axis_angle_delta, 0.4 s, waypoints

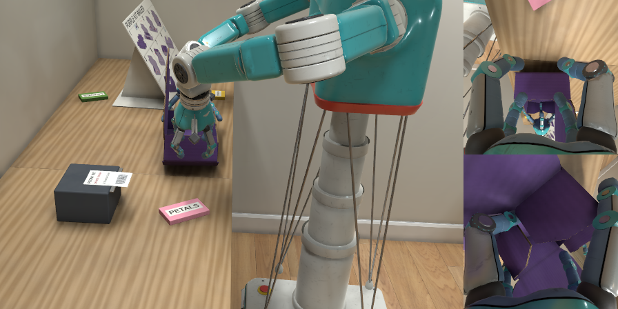R 437 -43 842, -9 76 -64, -5 64 77, 74, tips 0 -39 122, 84 0 118, 0 48 123, -72 0 123. L 392 289 922, 4 -34 -94, 62 75 -24, 60, tips 0 36 123, 36 0 123, 0 -37 123, -36 0 123. Base. Camera 282 1343 1433, 2 -89 -45, -100 -5 6

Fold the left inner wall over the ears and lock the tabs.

right position: -0.2 -0.1 -0.5; rotation: -0.56 -0.50 0.66 0.2; gripper: 8.7; thumb: 0.0 -1.3 0.1; index: -0.3 0.0 0.2; middle: 0.0 0.0 0.0; ring: 1.0 0.0 0.3
left position: 0.7 -2.4 -4.1; rotation: -0.99 -0.13 -0.01 17.9; gripper: 6.0; thumb: 0.0 0.1 -0.1; index: 0.0 0.0 0.0; middle: 0.0 0.0 0.0; ring: 0.0 0.0 0.0
base: 0.0 0.0 0.0
